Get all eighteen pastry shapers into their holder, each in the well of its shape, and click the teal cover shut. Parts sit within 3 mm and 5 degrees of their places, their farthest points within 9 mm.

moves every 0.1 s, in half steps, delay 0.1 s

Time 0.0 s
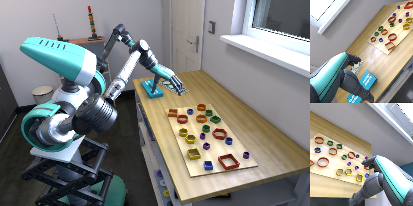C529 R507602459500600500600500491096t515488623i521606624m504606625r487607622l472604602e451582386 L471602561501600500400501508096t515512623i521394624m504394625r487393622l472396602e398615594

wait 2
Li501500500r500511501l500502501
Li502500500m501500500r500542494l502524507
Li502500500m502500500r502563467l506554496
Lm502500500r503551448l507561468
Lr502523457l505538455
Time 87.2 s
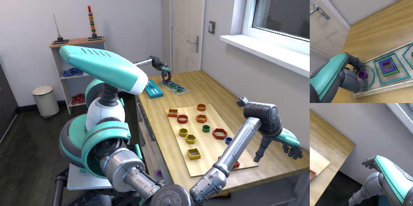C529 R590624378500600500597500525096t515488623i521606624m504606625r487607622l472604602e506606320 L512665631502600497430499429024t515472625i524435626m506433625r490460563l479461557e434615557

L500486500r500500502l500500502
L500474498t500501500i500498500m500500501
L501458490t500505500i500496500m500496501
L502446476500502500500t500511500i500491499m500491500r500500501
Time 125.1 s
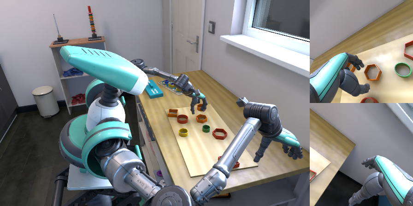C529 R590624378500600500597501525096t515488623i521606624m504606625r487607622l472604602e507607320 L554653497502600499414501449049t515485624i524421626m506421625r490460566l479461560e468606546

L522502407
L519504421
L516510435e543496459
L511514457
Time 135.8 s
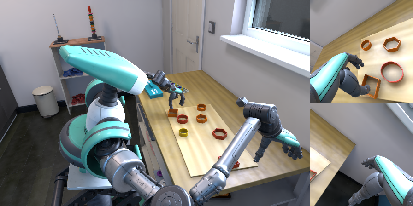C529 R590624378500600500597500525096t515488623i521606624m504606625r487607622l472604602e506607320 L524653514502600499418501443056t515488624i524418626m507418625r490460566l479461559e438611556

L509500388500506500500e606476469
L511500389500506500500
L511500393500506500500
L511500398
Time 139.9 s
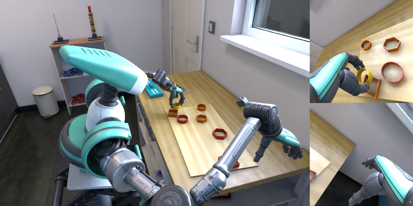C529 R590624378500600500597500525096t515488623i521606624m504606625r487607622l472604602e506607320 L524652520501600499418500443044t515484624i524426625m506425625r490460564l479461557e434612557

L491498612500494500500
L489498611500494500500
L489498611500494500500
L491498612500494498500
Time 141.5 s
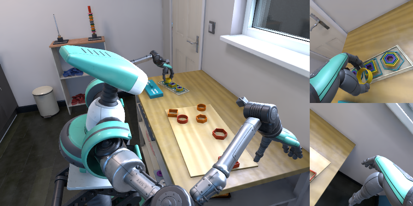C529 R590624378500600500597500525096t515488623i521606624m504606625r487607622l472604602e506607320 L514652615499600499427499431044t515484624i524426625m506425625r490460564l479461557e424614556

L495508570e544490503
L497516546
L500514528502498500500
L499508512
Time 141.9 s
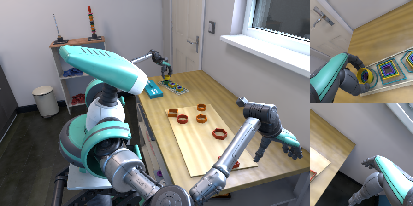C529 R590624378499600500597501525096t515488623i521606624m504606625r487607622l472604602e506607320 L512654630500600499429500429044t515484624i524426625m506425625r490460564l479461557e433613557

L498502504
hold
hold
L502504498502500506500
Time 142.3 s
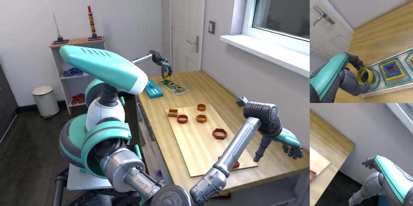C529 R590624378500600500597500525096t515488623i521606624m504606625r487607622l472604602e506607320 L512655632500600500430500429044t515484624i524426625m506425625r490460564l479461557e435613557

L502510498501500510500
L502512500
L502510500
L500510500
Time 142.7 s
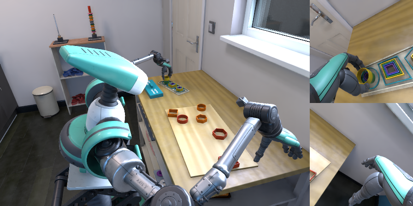C529 R590624378500600500597501525096t515488623i521606624m504606625r487607622l472604602e506607320 L512657632495600500430497429044t515484624i524426625m506425625r490460564l479461557e437613556

L500512498
L498514500
L500514500
L500516500
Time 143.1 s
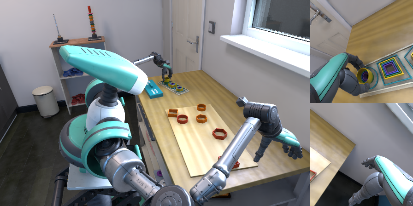C529 R590624378500600500597500525096t515488623i521606624m504606625r487607622l472604602e506607320 L512660632495600500430497429044t515484624i524426625m506425625r490460564l479461557e436613557

L500516498
L500514500500500502500
L500510500
L500506500
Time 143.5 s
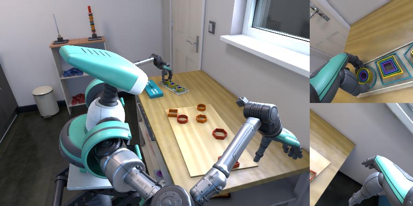C529 R590624378500600500597500525096t515488623i521606624m504606625r487607622l472604602e506607320 L512663632495600500430497429044t515484624i524426625m506425625r490460564l479461557e437614557

L498504500
hold
hold
hold
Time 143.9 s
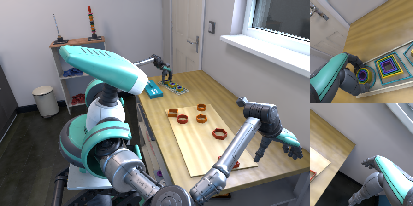C529 R590624378500600500597500525096t515488623i521606624m504606625r487607622l472604602e506607320 L512664632495600500430497429044t515484624i524426625m506425625r490460564l479461557e437614557

L500500500t500499500
Lt501500500i500499500m500500501
Lt500501500m500499500
Lt500502500i500498500m500498500
Lt500503500i500497500m500497500
L500496500t500504500i500495500m500495500
L500486500i500493500m500495500r500500501l500500501
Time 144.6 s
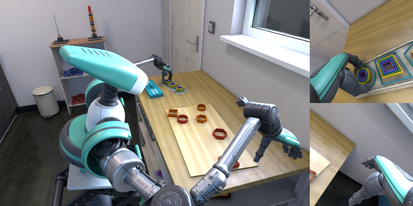C529 R590624378500600500597500525096t515488623i521606624m504606625r487607622l472604602e506607320 L512664632495600500430496429048t515486624i524424625m507423625r490460564l479461557e437614557

L500474498t500501500i500495500m500498500r500500502
L501460488500504500500t500505500i500493500m500494500l500500502
L500452472500510500500i500495500
L500458442500516498500
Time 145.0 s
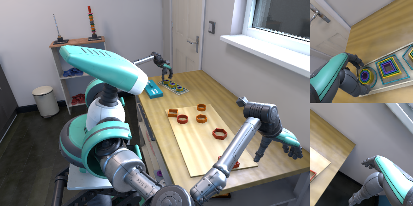C529 R590624378500600500597501525096t515488623i521606624m504606625r487607622l472604602e506607320 L512658630495600500428496430059t515490624i524415625m507417625r490460565l478461559e436614557

L502472414498520498500
L503486396498524500500
L505496388498526500500
L504502386496526500500
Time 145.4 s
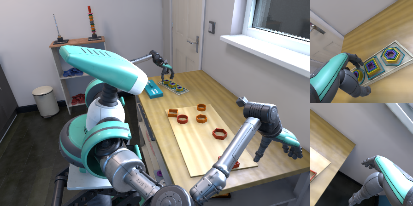C529 R590624378500600500597500525096t515488623i521606624m504606625r487607622l472604602e506607320 L513653612496600502419497442064t515493624i524414625m507414625r490460566l478461559e425614556

L504502384496526500500
L504500384496526500500
L504500384496526500500
L506500384496526498500e476508496
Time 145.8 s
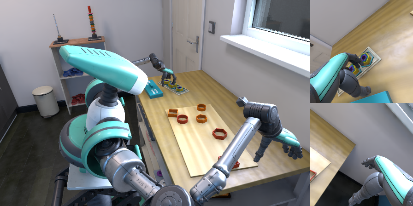C529 R590624378499600500597501525096t515488623i521606624m504606625r487607622l472604602e506607320 L514653588496600501409497458064t515493624i524414625m507414625r490460566l478461559e415615555

Re496496500 L506502386496528498500e482510497
L504502386498528500500e486508497
L504498384498526500500e492500499
L504502384496526500500e498500500
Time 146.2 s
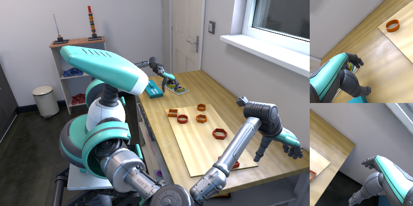C529 R590623378500600500597500525096t515488623i521606624m504606625r487607622l472604602e506606320 L516653564498600502403498477064t515493624i524414625m507414625r490460566l478461559e410617553

L506500386496526498500e504500500
L505502388498526498500e510500503
L503500388498526498500
L503500392498526500500
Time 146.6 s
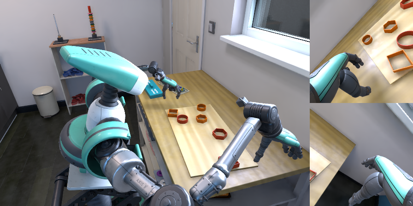C529 R590624378499600500597501525096t515488623i521606624m504606625r487607622l472604602e506606320 L517653540499600501400499495064t515493624i524414625m507414625r490460566l478461559e411617554

L503500398498524500500
L504506414498520498500
L503510430498516498500
L501512452498512500500
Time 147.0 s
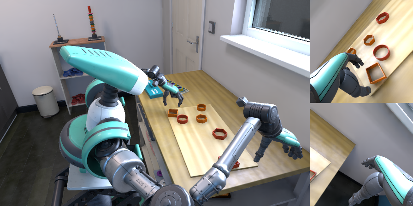C529 R590624378500600500597500525096t515488623i521606624m504606625r487607622l472604602e506606320 L518654520500600501401500511064t515493624i524414625m507414625r490460566l478461559e416615555

L500512472498508500500
L499510486
hold
L500500500
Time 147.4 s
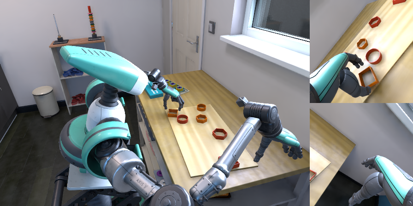C529 R590624378500600500597500525096t515488623i521606624m504606625r487607622l472604602e506606320 L518656515500600500401500516064t515493624i524414625m507414625r490460566l478461559e418615555

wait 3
L500510502
L498522504
L498526504
L498524502t500497500i500504500m500503500
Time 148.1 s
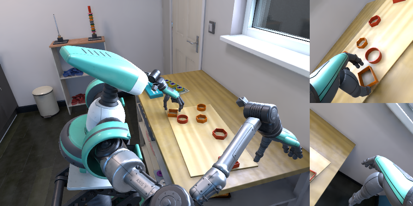C529 R590624378500600500597500525096t515488623i521606624m504606625r487607622l472604602e506606320 L518658515500600500401500516064t515493624i524414625m507414625r490460566l478461559e418615555

L500518500t500494500i500506500m500505500
L500512498i500506500m500505500
L500506500t500495500i500506500m500505500
Lt500496500i500505500m500505500
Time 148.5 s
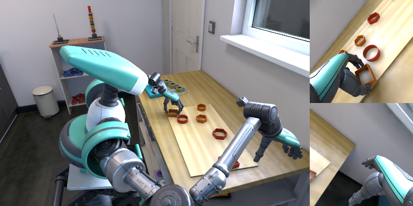C529 R590624378500600500597500525096t515488623i521606624m504606625r487607622l472604602e506606320 L518662515500600500401500516055t515488624i524419625m507418625r490460566l478461559e418616555

Lt500501500i499500500m500502500
Lt500499500i499500500m499500500
Lm500499500r500500499l500500499
L500498500t500497500i500501500
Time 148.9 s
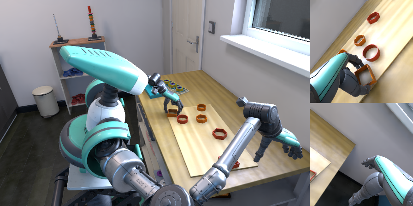C529 R590624378500600500597500525096t515488623i521606624m504606625r487607622l472604602e506606320 L518663515500600500401500516054t515489625i524420625m506420625r490460566l478461559e418616555

L500488500m500501500r500499498l501500498
L500476502
L501460510502498500500
L502452524502496500500
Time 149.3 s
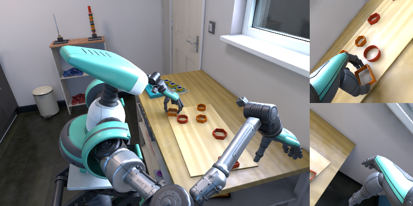C529 R590624378500600500597500525096t515488623i521606624m504606625r487607622l472604602e506606320 L518660516500600500401500516053t515488625i524420625m506420626r490459564l479461558e418616555

L503460552500488500500
L505474580500482500500
L505488599500480500500
L505496605500478500500
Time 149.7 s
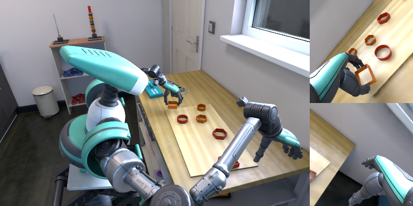C529 R590624378500600500597500525096t515488623i521606624m504606625r487607622l472604602e506606320 L519652526501600500400501508053t515488625i524420625m506420626r490459564l479461557e415615555

L507498607500476500500
L507498607500476500500
L507500607500476500500
L507500609502478500500
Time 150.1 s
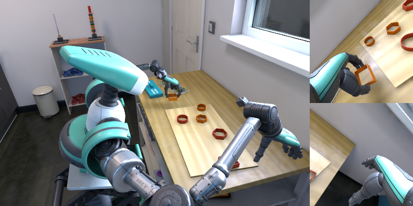C529 R590624378500600500597500525096t515488623i521606624m504606625r487607622l472604602e506606320 L520652548500600499400500492053t515488625i524420625m506420626r490459564l479461557e413615554

L507498609502478500500
L507498607502478500500
L507500607502476500500
L507500607502476498500
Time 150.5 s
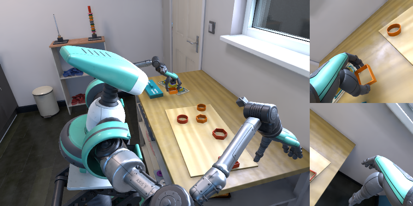C529 R590624378500600500597500525096t515488623i521606624m504606625r487607622l472604602e506606320 L521652571500600499403500475053t515488625i524420625m506420626r490459564l479461557e415615555

L507500607502476498500
L507498607502478500500
L507498605502478500500e542492507
Re502502498 L506500597502478500500e542490507
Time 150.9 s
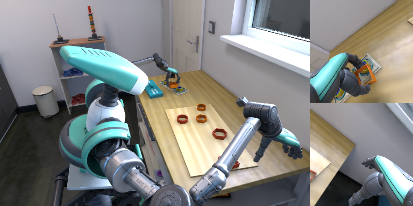C529 R590624378500600500597500525096t515488623i521606624m504606625r487607622l472604602e506606320 L522652594500600500409500460053t515488625i524420625m506420626r490459564l479461557e422615556

L505504582502482498500e540490505
L506512567502486498500e534496502
L505512546502490500500e526496500
L502512528502492500500
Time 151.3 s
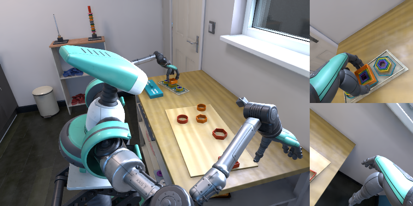C529 R590624378500600500597500525096t515488623i521606624m504606625r487607622l472604602e506607320 L523653611500600499415500448053t515488625i524420625m506420626r490459564l479461557e431613557

L499508512
hold
hold
hold
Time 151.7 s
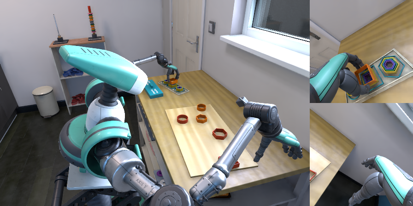C529 R590624378500600500597500525096t515488623i521606624m504606625r487607622l472604602e506606320 L523655615500600500417500445053t515488625i524420625m506420626r490459564l479461557e433613557

L502504500500498498500
L502508500502498498500
L500510500
L500510500
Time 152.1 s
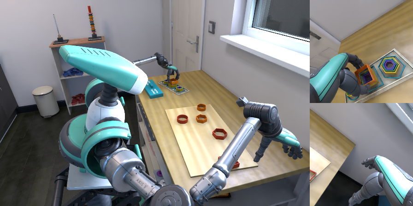C529 R590624378500600500597500525096t515488623i521606624m504606625r487607622l472604602e506606320 L524656615501600501417501444053t515488625i524420625m506420626r490459564l479461557e432613557

L500510498
L500512498
L498514500500498500500
L498516500
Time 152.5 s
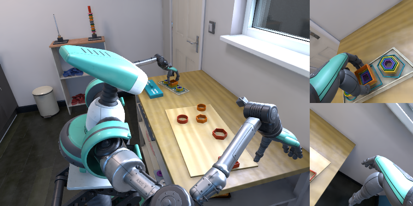C529 R590624378500600500597500525096t515488623i521606624m504606625r487607622l472604602e506606320 L524659615501600501417501444053t515488625i524420625m506420626r490459564l479461557e432614557

L500516500
L500516500
L500512500
L498508500
